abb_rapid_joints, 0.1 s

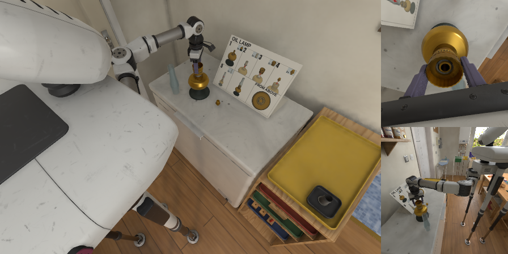R joints -63 104 91 84 76 90 -135, 777 200 190, 0 0 -100, -91 -42 0, 59. Torso joints 688. Base. Camera 131 -335 818, 40 42 -82, 62 -78 -9
MoveAbsJ [-63.2,104.1,91.5,84.3,75.8,90.1,-135.4], vmax, fine, tool0;
g_MoveTo 59.2;
Set_torso [687.9];
Set_base [0.0,0.0,0.0];

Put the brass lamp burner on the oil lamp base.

MoveAbsJ [-63.3,103.7,91.8,84.5,76.2,89.7,-135.5], vmax, fine, tool0;
g_MoveTo 47.3;
